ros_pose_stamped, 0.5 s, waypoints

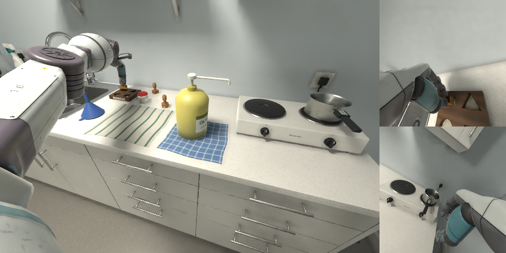R 700 -257 1216, 17 3 -99, 97 16 17, 39, tips 21 28 153, 30 88 155, 6 88 154. L 798 961 990, -5 6 -100, -67 -75 -1, 3, tips 21 -45 153, 30 -65 153, 5 -72 154. Base. Head 34 36. Camera 229 48 1332, 68 45 -59, 55 -83 0
right_pose: {position: {x: 0.7002, y: -0.2568, z: 1.2162}, orientation: {x: 0.643, y: 0.761, z: 0.066, w: 0.055}}
right_gripper: {position: 0.0395}
right_thumb: {thumb_x: 0.0212, thumb_y: 0.0281, thumb_z: 0.1530}
right_index: {index_x: 0.0297, index_y: 0.0879, index_z: 0.1546}
right_middle: {middle_x: 0.0059, middle_y: 0.0880, middle_z: 0.1542}
left_pose: {position: {x: 0.7982, y: 0.9613, z: 0.9900}, orientation: {x: -0.934, y: 0.356, z: 0.035, w: 0.019}}
left_gripper: {position: 0.0031}
left_thumb: {thumb_x: 0.0209, thumb_y: -0.0451, thumb_z: 0.1527}
left_index: {index_x: 0.0297, index_y: -0.0647, index_z: 0.1533}
left_middle: {middle_x: 0.0054, middle_y: -0.0724, middle_z: 0.1537}
base: {forward: 0.0000, left: 0.0000, turn_left: 0.000}
head: {pan: 0.587, tilt: 0.626}

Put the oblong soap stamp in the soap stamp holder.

right_pose: {position: {x: 0.7006, y: -0.2564, z: 1.2159}, orientation: {x: 0.643, y: 0.761, z: 0.066, w: 0.055}}
right_gripper: {position: 0.0398}
right_thumb: {thumb_x: 0.0211, thumb_y: 0.0278, thumb_z: 0.1531}
right_index: {index_x: 0.0297, index_y: 0.0881, index_z: 0.1547}
right_middle: {middle_x: 0.0060, middle_y: 0.0887, middle_z: 0.1540}
left_pose: {position: {x: 0.8013, y: 0.9650, z: 0.9848}, orientation: {x: -0.927, y: 0.372, z: 0.035, w: 0.020}}
left_gripper: {position: 0.0000}
left_thumb: {thumb_x: 0.0197, thumb_y: -0.0537, thumb_z: 0.1496}
left_index: {index_x: 0.0295, index_y: -0.0631, index_z: 0.1527}
left_middle: {middle_x: 0.0061, middle_y: -0.0650, middle_z: 0.1505}
base: {forward: 0.0001, left: 0.0001, turn_left: 0.000}
